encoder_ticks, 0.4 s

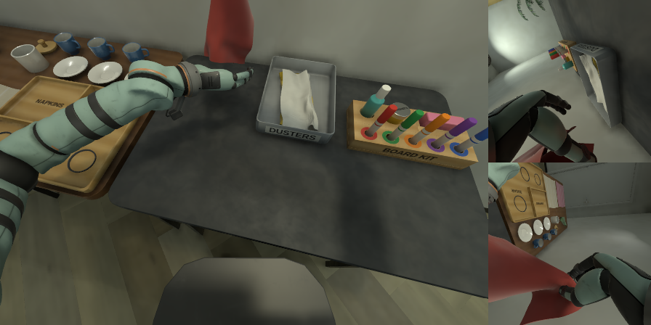R joints 119 41 -68 70 103 -64 -9, 666 22 375, 64 -7 -76, 23 97 10, 0, tips 14 37 102, 18 47 104, 3 49 104. L joints 62 50 -46 109 57 -31 -43, 604 33 147, 89 -25 -38, 23 97 -10, 76, tips 13 5 105, 18 -84 106, 4 -83 105. Torso joints 170. Base. Head 0 49. Camera 183 1 466, 47 0 -88, 0 -100 0
3407,2516,1272,2847,3222,1320,1949,0,14,37,102,18,47,104,3,49,104,2748,2616,1527,3291,2700,1693,1560,76,13,5,105,18,-84,106,4,-83,105,170,0,0,2048,2049,2603

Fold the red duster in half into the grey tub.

3407,2516,1272,2847,3222,1320,1949,0,15,46,98,17,39,101,4,46,103,2748,2616,1527,3291,2700,1693,1560,76,13,5,105,18,-84,105,3,-84,105,170,0,0,2048,2050,2603
